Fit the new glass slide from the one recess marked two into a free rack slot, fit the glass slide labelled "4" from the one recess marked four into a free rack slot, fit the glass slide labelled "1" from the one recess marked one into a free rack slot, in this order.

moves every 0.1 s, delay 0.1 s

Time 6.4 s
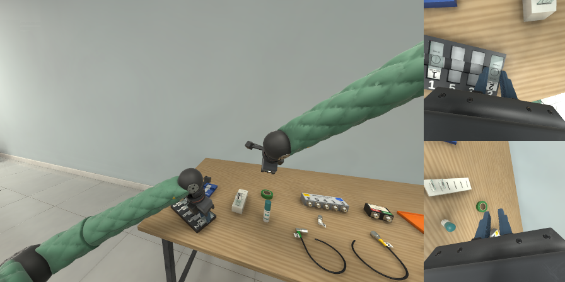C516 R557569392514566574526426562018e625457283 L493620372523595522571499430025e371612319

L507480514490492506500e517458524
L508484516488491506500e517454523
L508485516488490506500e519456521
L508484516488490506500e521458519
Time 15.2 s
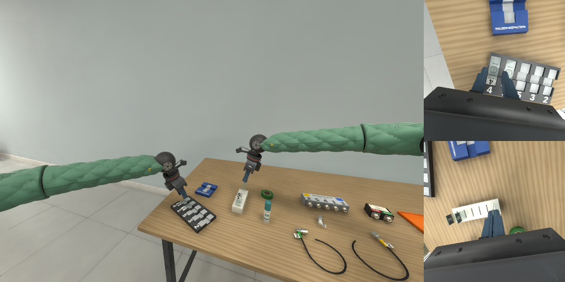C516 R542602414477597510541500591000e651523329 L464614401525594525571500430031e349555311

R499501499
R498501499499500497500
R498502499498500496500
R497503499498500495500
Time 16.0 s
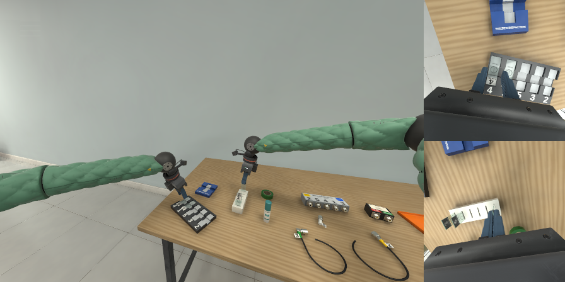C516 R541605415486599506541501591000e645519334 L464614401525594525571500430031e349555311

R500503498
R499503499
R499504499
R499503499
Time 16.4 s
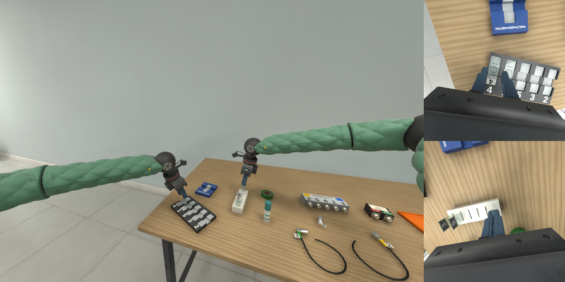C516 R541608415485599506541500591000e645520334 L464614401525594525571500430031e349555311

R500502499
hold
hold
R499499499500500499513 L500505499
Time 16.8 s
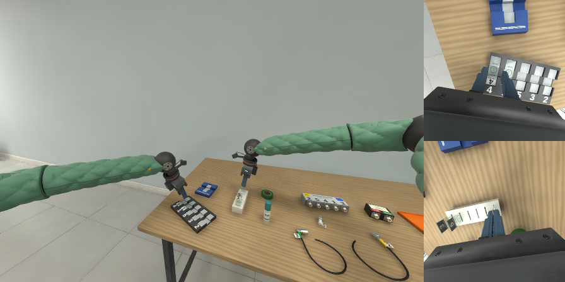C516 R541609415485599506541500591000e645520335 L464614401525594525571500430031e349555311

L501512500
L500514500
L500512500
R500498498 L500510499
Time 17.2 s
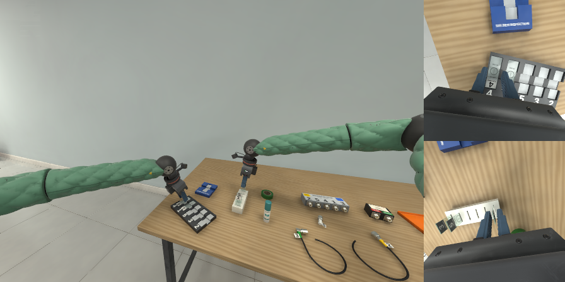C516 R541609415486599506541500591013e644520335 L464619401525594525571500430031e349558312

R500496498 L500507498
R500489499 L499503499
R499482499e498500502 L499501499500500500488
R499479498
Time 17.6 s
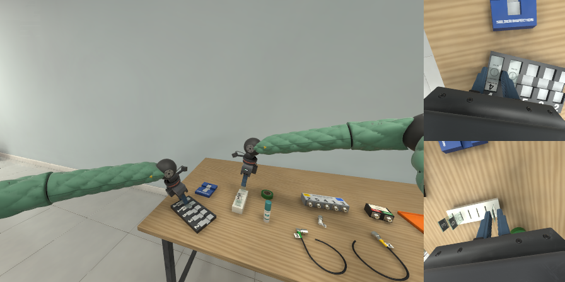C516 R541606415486599506541500591013e645519334 L464622401525594525571500430031e349560312

R500481499
R500488499
R499495499
hold
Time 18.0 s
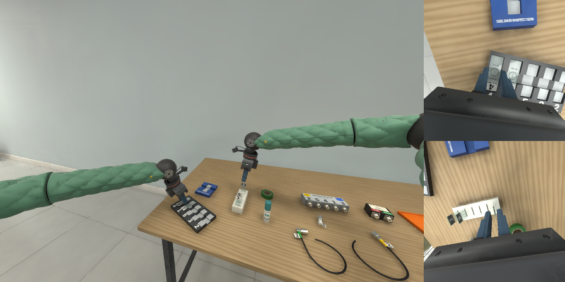C516 R541600415486599506541500591013e645518333 L464622401525594525571500430025e349560312

hold
hold
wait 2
L499492499e502498502
L500484499500499500500e504492503
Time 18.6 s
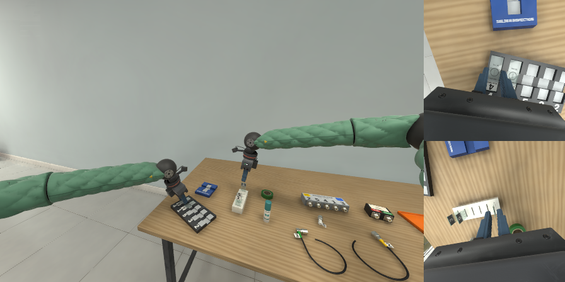C516 R541600415486599506541500591013e645518333 L464622401525594525571500430025e349560312

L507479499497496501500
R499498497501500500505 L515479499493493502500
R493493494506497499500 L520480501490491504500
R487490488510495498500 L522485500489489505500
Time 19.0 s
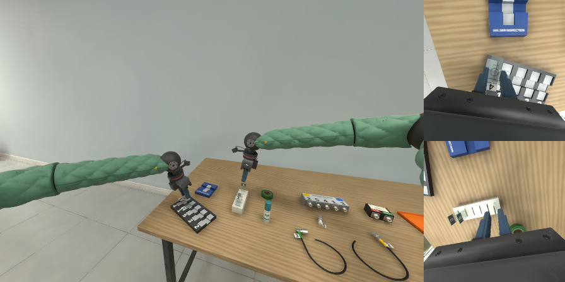C516 R541600414486599508540499592018e645518333 L468614401521596520576497435025e353554315

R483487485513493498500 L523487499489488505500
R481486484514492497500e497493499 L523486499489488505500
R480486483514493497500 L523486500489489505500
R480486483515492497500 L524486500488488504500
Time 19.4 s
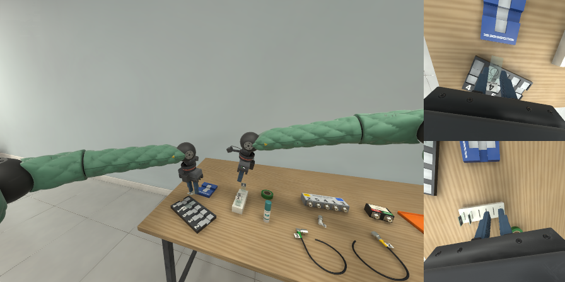C516 R533595408488596526530479593018e645514330 L479608402511599506587493451025e367547324

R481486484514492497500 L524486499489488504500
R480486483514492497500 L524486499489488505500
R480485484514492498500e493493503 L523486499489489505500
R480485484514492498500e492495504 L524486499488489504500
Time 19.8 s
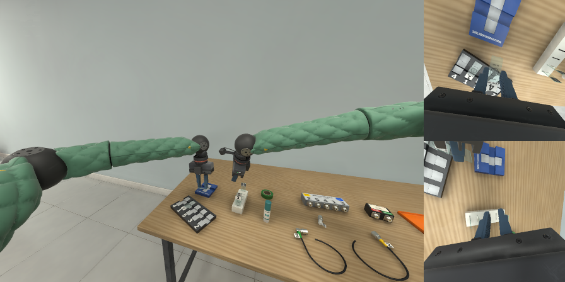C516 R525590401488589545517458589018e643508329 L489603402505599489595492469025e383543332

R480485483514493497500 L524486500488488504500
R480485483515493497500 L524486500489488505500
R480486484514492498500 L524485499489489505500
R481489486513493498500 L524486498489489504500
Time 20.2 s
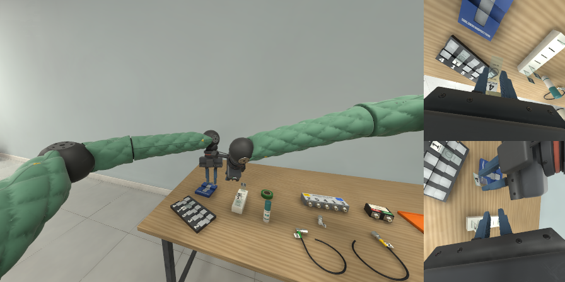C516 R516584395486578561506439579018e640503328 L500597402501596472599495488025e398540337

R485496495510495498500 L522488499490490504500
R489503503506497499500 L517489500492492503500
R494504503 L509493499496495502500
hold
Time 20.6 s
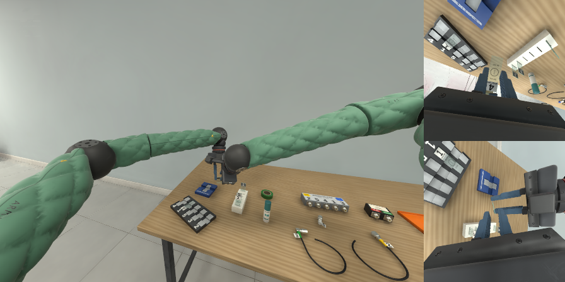C516 R510584394483570569499429571018e635501331 L509592402501591459600500502025e412540341

L499498498500500500500
hold
R499498500 L500499499
R499499502495499499500
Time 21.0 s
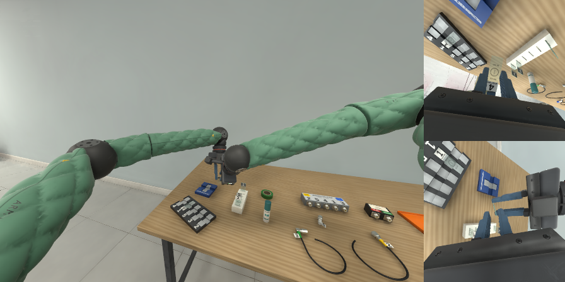C516 R510583394483570570499429571018e635501331 L509592402501591459600500502025e413540341

R498500503490499499500
R497502504493500500500
R497504505e496508509
R498506505
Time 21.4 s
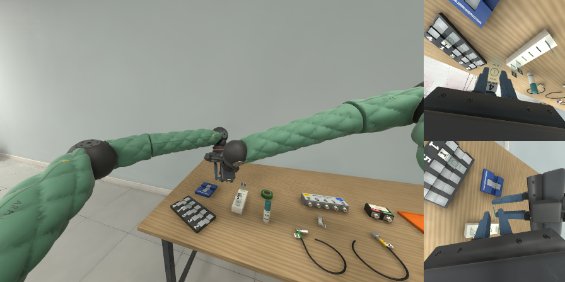C516 R509585396483576563498436577018e634499331 L509592402501591459600500502025e413540341

R498506505
R498505503
R498503502
hold
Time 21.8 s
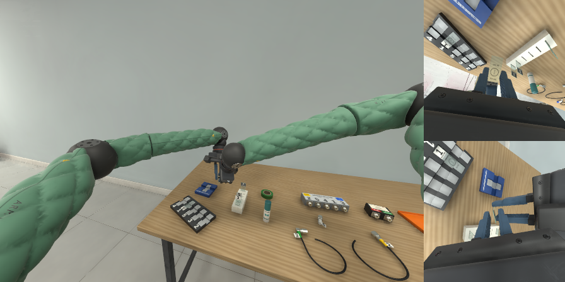C516 R509588398483576562498436577018e633501334 L509592402501591459600500502025e413540341

hold
R499498499500500500482
hold
hold
hold
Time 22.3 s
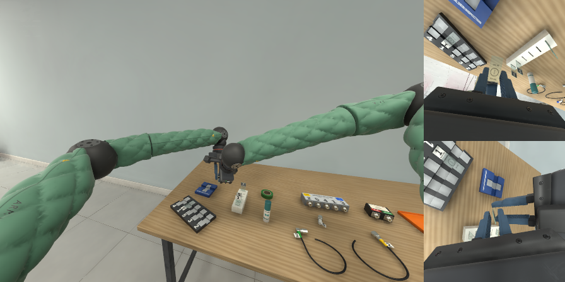C516 R509588398483576562498436577006e632501334 L509592402501591459600500502025e413540341

hold
hold
L499498498500500500510
L499498498500500500506
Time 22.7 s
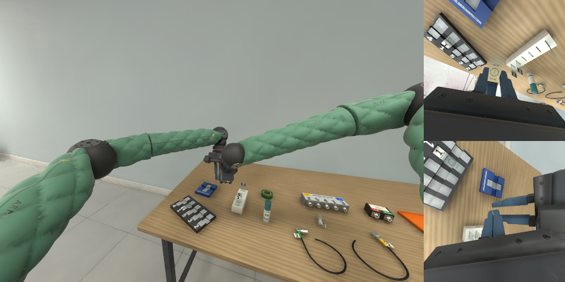C516 R509588398483576562498437577000e632501334 L509592402501591459600500502025e413540341

hold
hold
L499493502
L497483506501501499500e510495501
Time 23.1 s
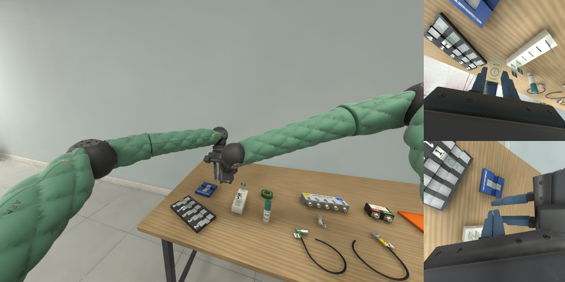C516 R509588398483576562498436577000e632501334 L509592402501591459600500502031e413540341

L492484505504504498500
L486496500507508497500
L481507496509510496500
L480511494510510496500
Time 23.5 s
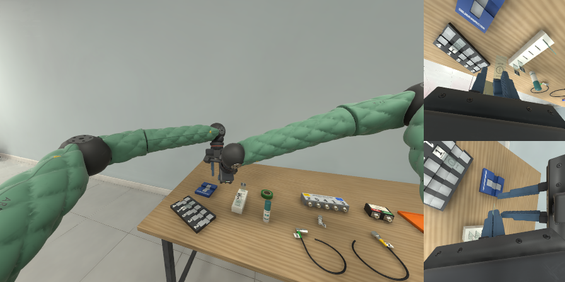C516 R509588398483576562498436577000e632501334 L505589404501594466600497494031e410536340

R504498501497501501500 L481512493510510496500
R513497503492504503500 L482512493510510496500
R523494508489508504500 L479515492510511497500
R525495506487510504500 L480514492510511497500
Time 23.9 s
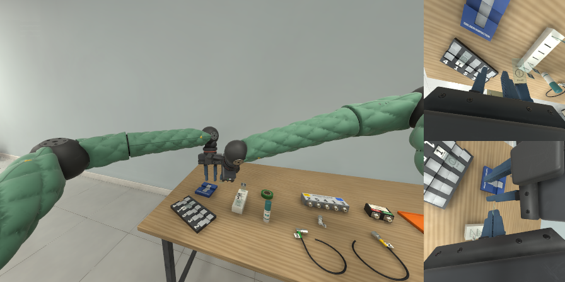C516 R513588399482581556503443582000e635503333 L497595402503598481597493478031e396538336

R523496506486509504500 L481511493510511496500
R522496506486509504500e513513497 L481511494510510496500
R522496505486509505500e513516498 L481511494510510496500
R522496505486508505500e512515498 L482512494510510496500
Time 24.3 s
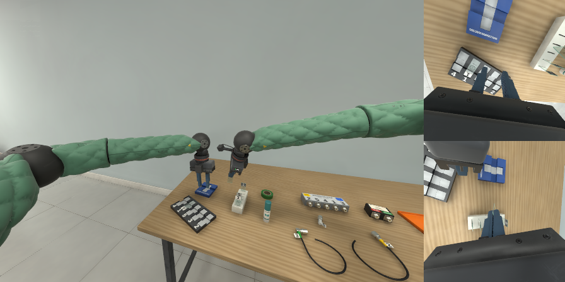C516 R522587402483589543517460590000e643507328 L490600399506600494593492463031e382541331

R522495505487508505500e509513499 L482511493510510496500
R522495506486509505500e507512500 L482511493510510496500
R522498506486509504500e506513502 L481511493510510496500
R521503505486508504500 L482512493510510496500
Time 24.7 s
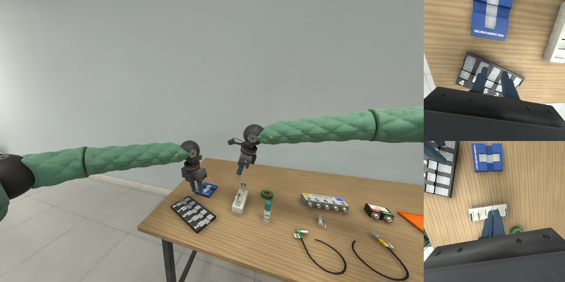C516 R533586406479595523533485593000e649513326 L481606397513599509584494447031e368545325

R517513504489507504500 L484510494509509496500
R510526502493504502500 L488507495507507497500
R504529500 L491504496505506498500
R501524499 L492504496504505498500
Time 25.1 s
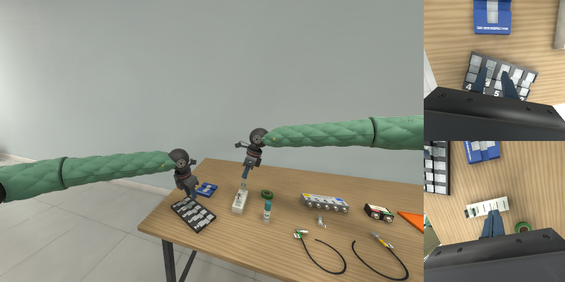C516 R539594408476597511541500591000e652518326 L475611395520596520576498436031e357550318

R500513499 L492503497504504498500
R500504499 L493502497504503499500
L495502497503503499500
R500499498 L495502497502502499500
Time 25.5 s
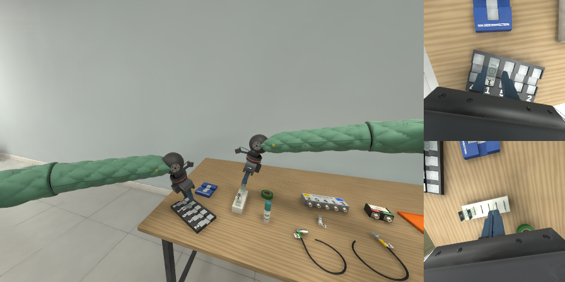C516 R540600408477597511541500591000e652520327 L472613394523594524572500431031e353553314

L496501498501501499500
R499498499
hold
hold
hold
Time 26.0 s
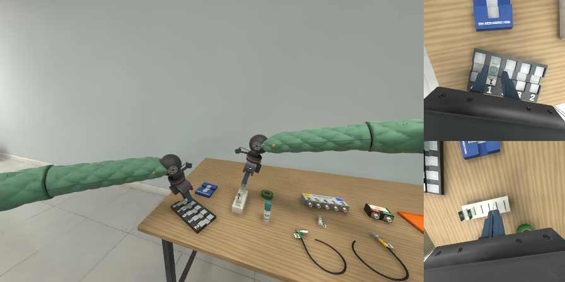C516 R540600408477597511541500591000e652520327 L471614394524594525571500430031e351554313

hold
hold
L500498499
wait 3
R499499500e496505507
R499501501e494504508
R499502502499501500500e493501508 L500498499
R499502503
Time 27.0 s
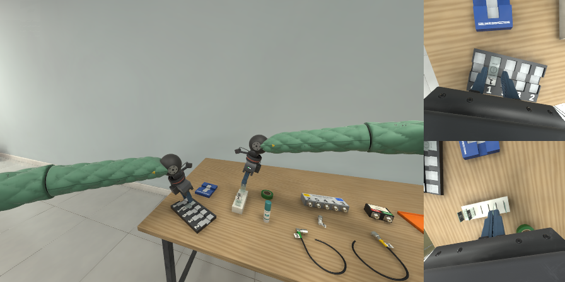C516 R540600408477597511541500591000e652521327 L471614394524594525571500430031e351554313

R499502501500500499500
R499502500
R499501499499500498500
R499501499499500498500
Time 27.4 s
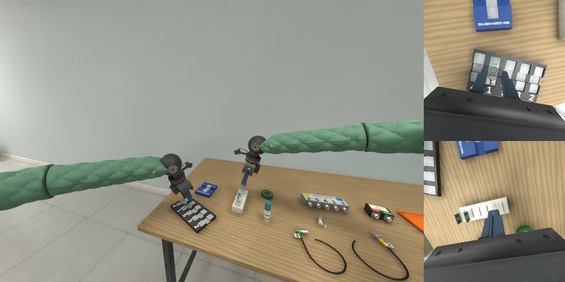C516 R539602409477597510541500591000e651520329 L471613394524594525571500430031e351554313

R498501499499500497500
R498502500498500496500
R498503500498500495500
R498505500499500496500
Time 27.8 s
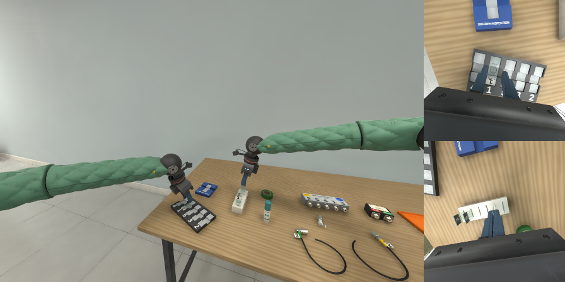C516 R539603409482598508541501591000e647518331 L471613394524594525571500430031e351554313

R498505499499500498500
R499503499
R500503499
R500503498
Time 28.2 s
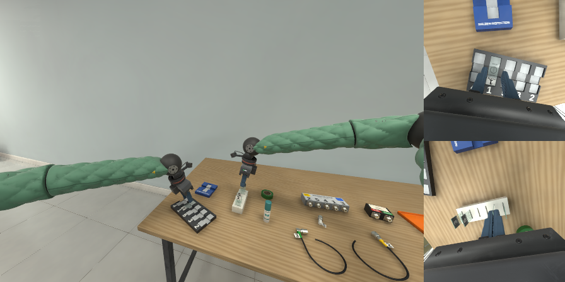C516 R539606410485599506541501591000e645517333 L471613394524594525571500430031e351554313

R499503498
R499503499
R499503499
R499502499
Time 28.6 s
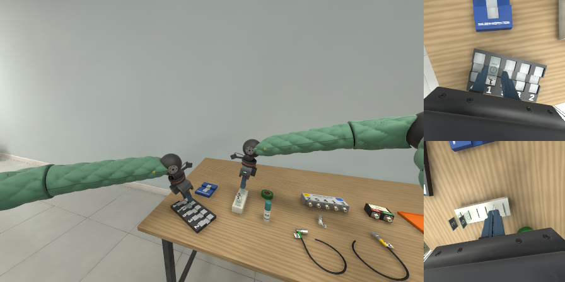C516 R539608409486599506541501591000e645517333 L471613394524594525571500430031e351554313

hold
hold
R500499499500500500513 L500506499
L500513499
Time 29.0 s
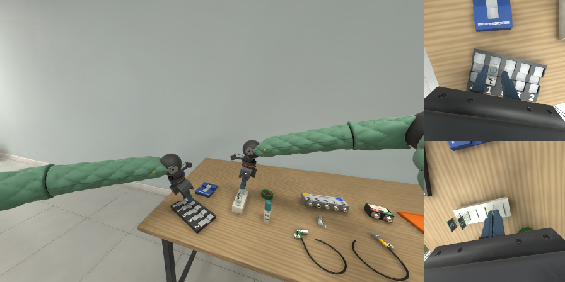C516 R539609410485599506541501591000e644518334 L471613394524594525571500430031e351554313

L500515499
L499512499501501500500e503507503
L499509499
R499496498 L499507499
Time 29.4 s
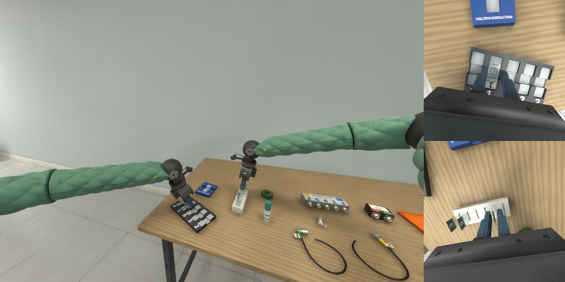C516 R539609410485599506541501591013e644518334 L471620394525594525571500429031e351557313

R499490498 L500504499
R499483499 L500501499500500500488
R500479499e497498502
R500480499e498499502
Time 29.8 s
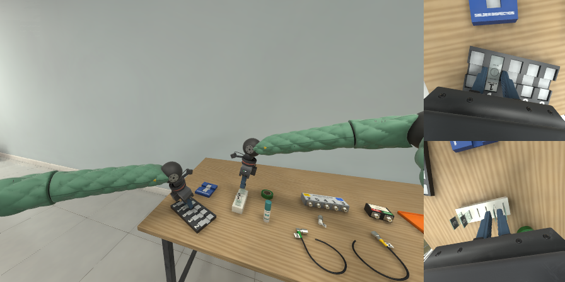C516 R538605409485599506541501591013e645516333 L471622394524594525571500429031e351558314

R500488499
hold
R499498499 L499499499
hold
hold
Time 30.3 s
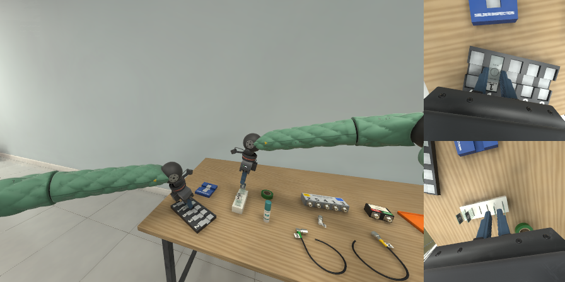C516 R539601410485599506541501591013e645516332 L471622394524594525571500429025e351558314

hold
L500492499
L500484499499499500500
L504478502496495501500
R498497498501500499505 L508477505493492503500
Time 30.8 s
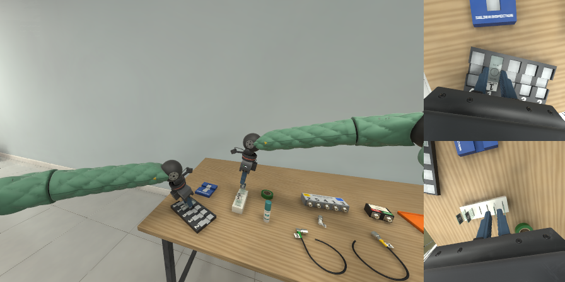C516 R539601410485599506541501591013e645516332 L471619394524594524571500430025e351556314

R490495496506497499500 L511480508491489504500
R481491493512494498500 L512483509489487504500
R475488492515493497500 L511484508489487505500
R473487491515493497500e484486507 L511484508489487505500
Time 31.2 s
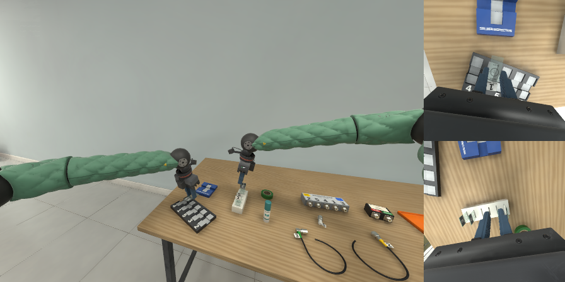C516 R534599408487598514537492593018e643513332 L476611397516598514582495442025e361550320

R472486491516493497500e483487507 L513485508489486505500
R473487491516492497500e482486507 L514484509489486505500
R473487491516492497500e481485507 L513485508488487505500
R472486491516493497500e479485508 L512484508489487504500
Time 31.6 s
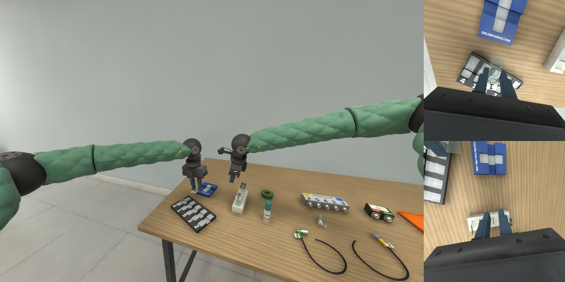C516 R522594405489593536525468591018e638505333 L482605401507600499592493462025e375544328

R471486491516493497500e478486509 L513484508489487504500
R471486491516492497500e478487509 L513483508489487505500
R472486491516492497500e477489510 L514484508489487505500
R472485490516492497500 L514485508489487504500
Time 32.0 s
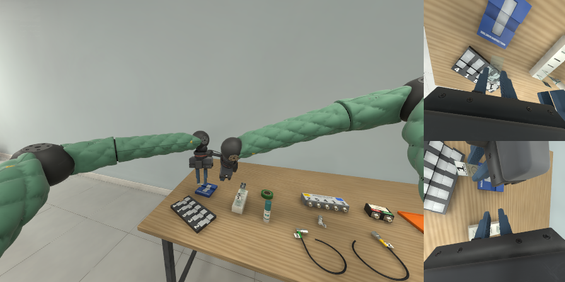C516 R510588402488582556513446583018e629498334 L488598405502598482598495482025e389540334

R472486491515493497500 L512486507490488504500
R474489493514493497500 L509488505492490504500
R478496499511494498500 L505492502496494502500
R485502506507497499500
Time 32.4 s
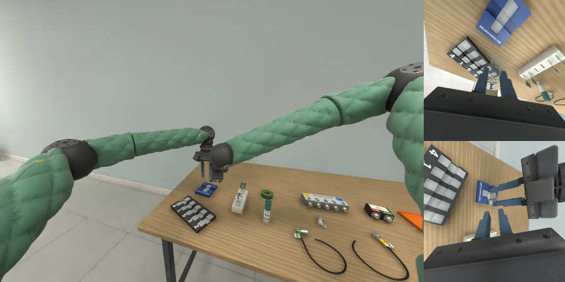C516 R498583398484568571501428569018e619492337 L493593409500595468600500501025e402539338

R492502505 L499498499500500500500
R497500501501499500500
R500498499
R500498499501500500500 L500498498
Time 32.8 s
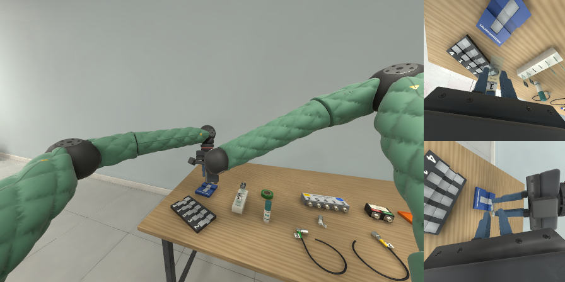C516 R494584400483564575499424565018e615492340 L494592409501594467600500502025e403538338

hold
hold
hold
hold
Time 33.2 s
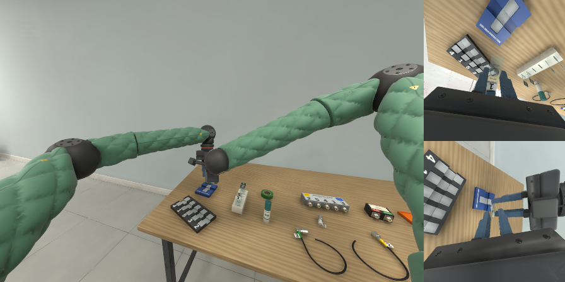C516 R494584401483563576499423564018e615492340 L494592409501594467600500502025e403538338

R501502498506500500500
R500504498510500500500
R498505501507500500500
R498504505
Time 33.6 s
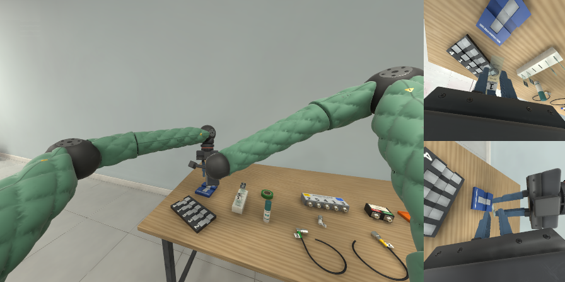C516 R495586400483557580499419558018e614494342 L494592409501594467600500502025e403538338

R498504507501500500500
R498504507
R498503505
R498501503
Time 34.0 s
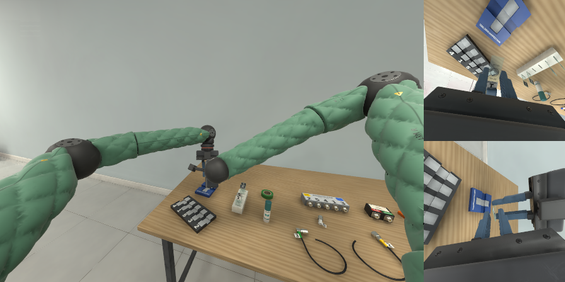C516 R494588404483555581499417556018e612496344 L494592409501594467600500502025e403538338

hold
hold
R499499499500500500482
hold
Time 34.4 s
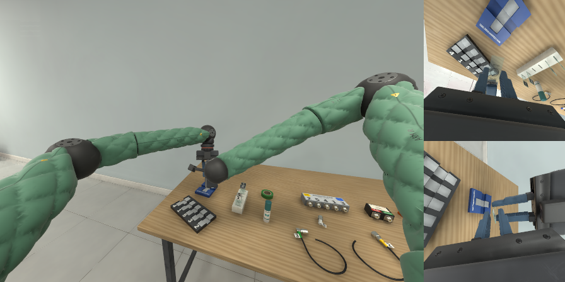C516 R494589405483555581499417556018e612496345 L494592409501594467600500502025e403538338

hold
R500498499
hold
hold
L499499499500500500510
